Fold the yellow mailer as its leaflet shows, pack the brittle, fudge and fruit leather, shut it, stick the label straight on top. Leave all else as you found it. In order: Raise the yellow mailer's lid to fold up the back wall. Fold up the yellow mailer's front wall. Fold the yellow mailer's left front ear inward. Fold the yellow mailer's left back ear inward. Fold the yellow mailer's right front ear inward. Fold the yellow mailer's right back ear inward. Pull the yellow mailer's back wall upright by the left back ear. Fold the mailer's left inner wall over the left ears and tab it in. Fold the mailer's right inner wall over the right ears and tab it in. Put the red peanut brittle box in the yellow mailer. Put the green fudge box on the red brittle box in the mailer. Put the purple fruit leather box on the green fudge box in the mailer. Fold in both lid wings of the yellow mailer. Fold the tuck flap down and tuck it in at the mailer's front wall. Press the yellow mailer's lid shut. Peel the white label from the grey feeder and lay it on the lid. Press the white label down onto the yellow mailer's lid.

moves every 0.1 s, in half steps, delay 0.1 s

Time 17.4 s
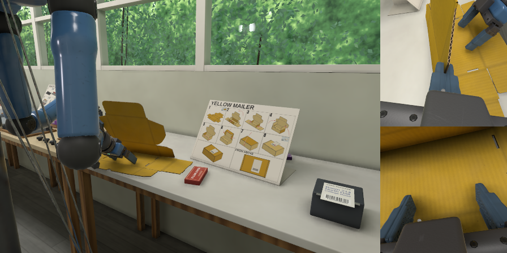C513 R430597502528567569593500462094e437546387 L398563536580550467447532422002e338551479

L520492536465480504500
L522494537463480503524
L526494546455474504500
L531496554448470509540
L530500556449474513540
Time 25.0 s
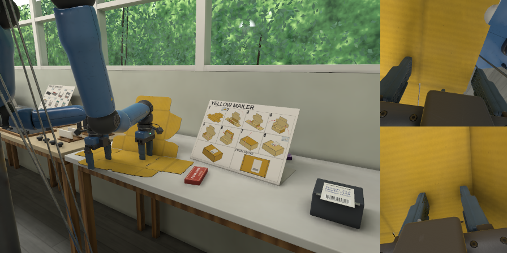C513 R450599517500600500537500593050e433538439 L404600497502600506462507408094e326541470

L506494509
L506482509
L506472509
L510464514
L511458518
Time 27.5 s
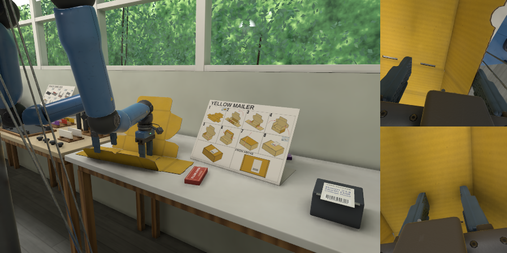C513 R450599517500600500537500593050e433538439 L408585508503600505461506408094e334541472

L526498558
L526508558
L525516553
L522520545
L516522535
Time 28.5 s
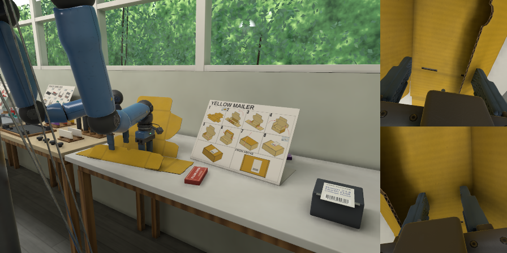C513 R450599517500600500537500593050e433538439 L416589527502600505461505408094e349540481

hold
hold
hold
L503506505
hold
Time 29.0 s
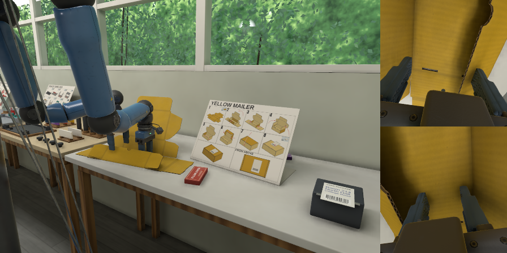C513 R450599517500600500537500593050e433538439 L416589527502600505461505408094e349540481

L500502500
L483486481
L463472459
L445478447
L434494449500500500500
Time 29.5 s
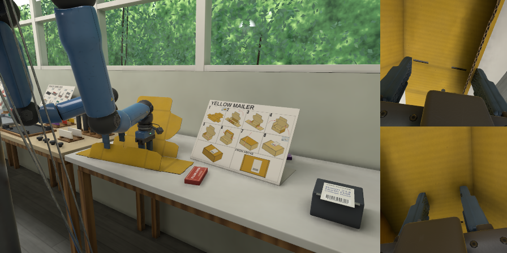C513 R450599517500600500537500593050e433538439 L411585521503600506461506408094e344541477

L427514468496500501500
L423530488493500503500
L423538498491500504500
L431538501491500504500
L459524501
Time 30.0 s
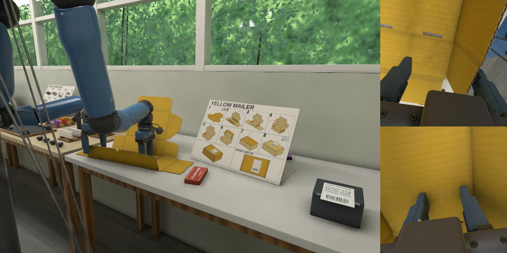C513 R450599517500600500537500593050e433538439 L388592515501600500461500408094e326540464

L488506500
hold
hold
L514504533
L527506564500502500500
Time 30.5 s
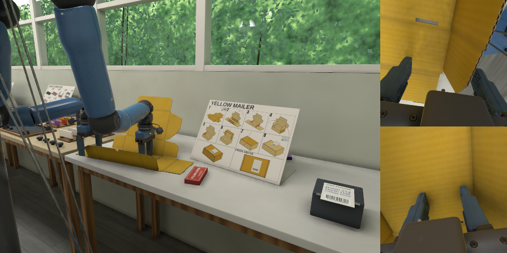C513 R450599517500600500537500593050e433538439 L386593515500600500461500408094e325540463

L536504572
L543500563
L557496545
L568494527
L570494497
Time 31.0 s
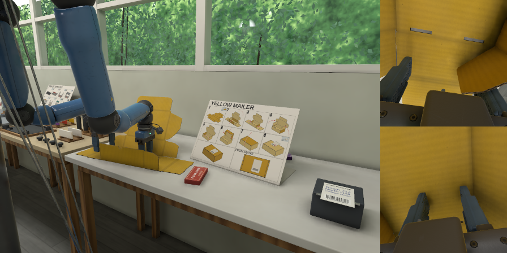C513 R450599517500600500537500593050e433538439 L400593531500600500460500408094e342541478

L557494478
L497498495
L435500523500500502500
L407504540501500504500
L415506551503500507500
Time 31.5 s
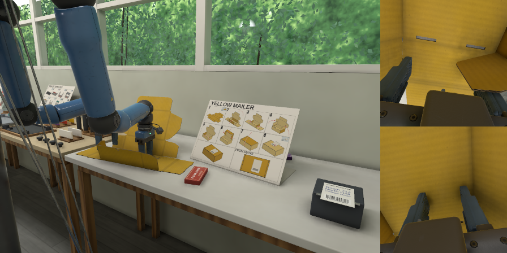C513 R450599517500600500537500593050e433538439 L397592532499600500460500408094e342541478

L456506571502500509500
L500506586
L534504578499500496500
L547502553495500485500
L534502502491504480500
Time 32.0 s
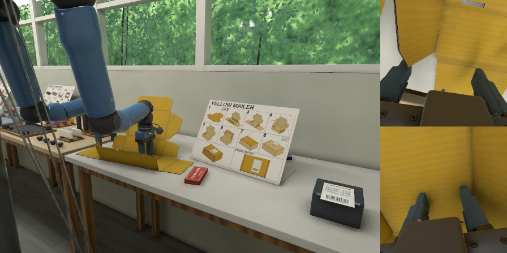C513 R450599517500600500537500593050e433538439 L395594552501600499460499408094e348540488

L511502453491508480500
L490502433496512487500
L482502434501514496500
L491508437502512502500
L511510443502506509500
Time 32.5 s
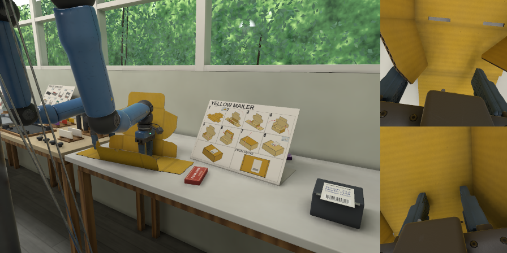C513 R450599517500600500537500593050e433538439 L394594536510599496451501413094e339541476

L535512456504494513500
L551514469504484513500
L558510474502484509500
L557506476501490506500
L557506478
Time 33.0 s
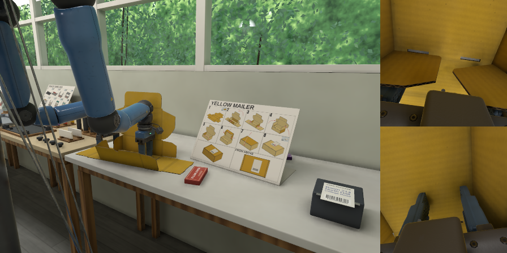C513 R450599517500600500537500593050e433538439 L404597527501600500460500409094e341541477

L559506476500500500500
L559504476
L555504480
L533516488
R499512494500500500520 L513528498
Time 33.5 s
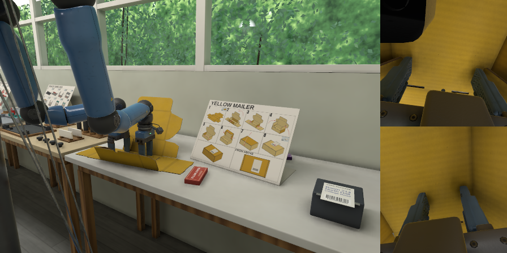C513 R450599517500600500537500593050e433538439 L419599521499600500460500408093e351540481

R499474494507500497500 L502522502
R501430494511502496500
R504402501515502495500
R507400497515502495540
R515418472513502494529
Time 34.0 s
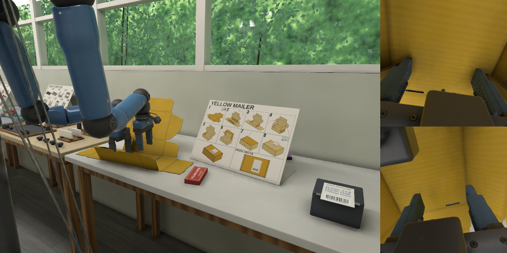C513 R450583515504599510538490592073e432539434 L419599521500600500460500408093e351540481

R525442442509502496500
R531468420507502497500
R537488409505502497500
R542500406502500498500
R543512410498500500500
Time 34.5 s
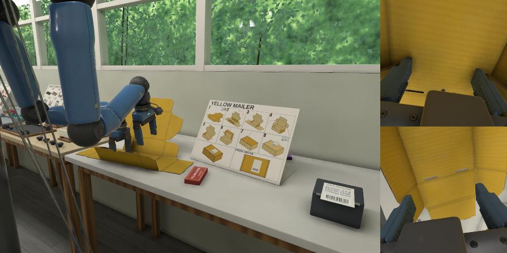C513 R457572496508598518538480590094e429541417 L419599521500600500460500408093e351540481

R544540429489500504500
R543570453482500507500
R531592475476500508500
R518594493476500510500
R508558499484500507500
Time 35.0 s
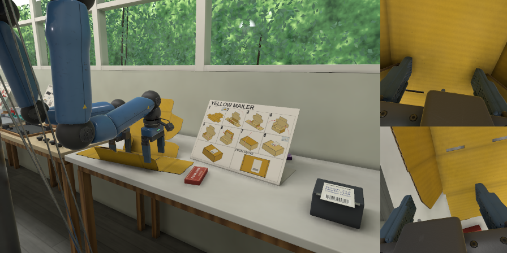C513 R466588481502600505539495592094e425541410 L419599521500600500460500408093e351540481

R504518501
hold
hold
hold
R503502505
R505504507
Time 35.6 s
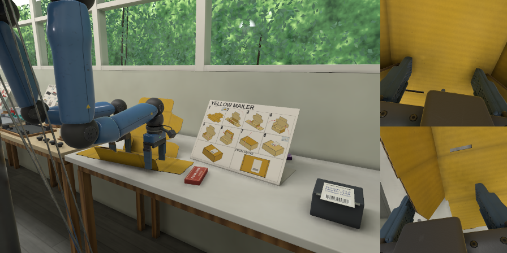C513 R467593480500600500539500592094e426541412 L419599521500600500460500408093e351540481

R505504507
hold
hold
R518504532
R531506563
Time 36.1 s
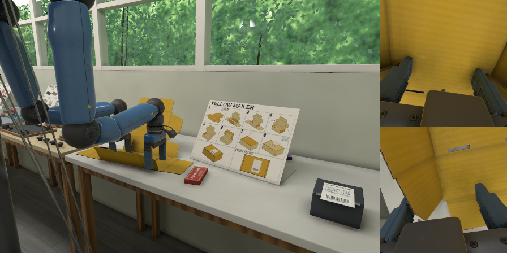C513 R468593482500600500539500592094e428541416 L419599521500600500460500408093e351540481

R529504575
R518502577
R497498573
R475494567
R452494548
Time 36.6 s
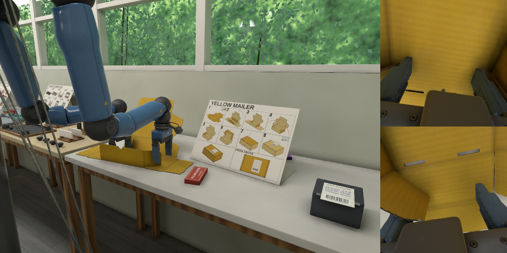C513 R471593501500600500539500592094e436540431 L419599521500600500460500408093e351540481

R448494527
R501500492
R565502467500500500500
R596506463497500495500
R600508476495500493500
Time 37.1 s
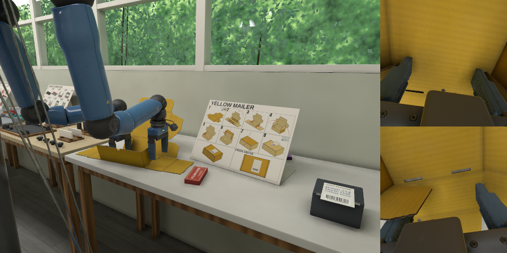C513 R470592502500600500538500592094e435540430 L419599521500600500460500408093e351540481

R586508518495500493500
R564506563
R538502582501500504500
R511502573508500514500
R480502529510496520500
